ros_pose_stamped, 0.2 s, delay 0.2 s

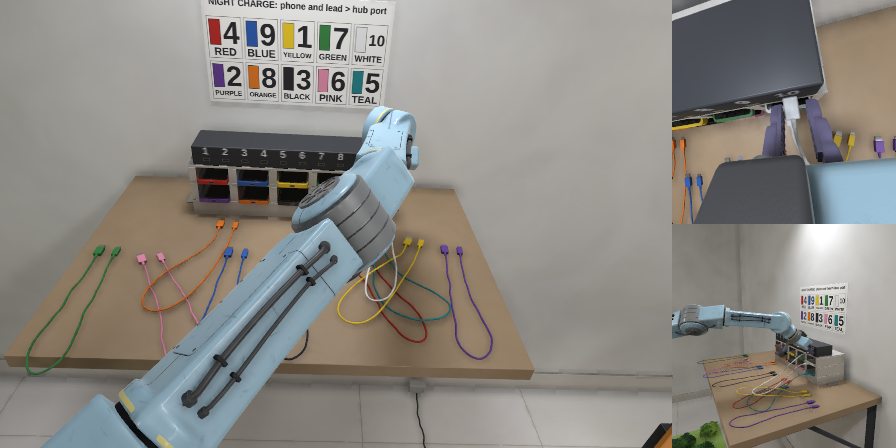R 890 -26 154, 66 26 -71, 36 -93 0, 23. Camera 15 -242 609, 78 27 -56, 36 -93 5
pose: {position: {x: 0.8897, y: -0.0263, z: 0.1544}, orientation: {x: -0.908, y: -0.170, z: -0.376, w: 0.071}}
gripper: {position: 0.0226}

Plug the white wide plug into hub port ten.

pose: {position: {x: 0.8847, y: -0.0272, z: 0.1612}, orientation: {x: -0.907, y: -0.171, z: -0.378, w: 0.071}}
gripper: {position: 0.0229}
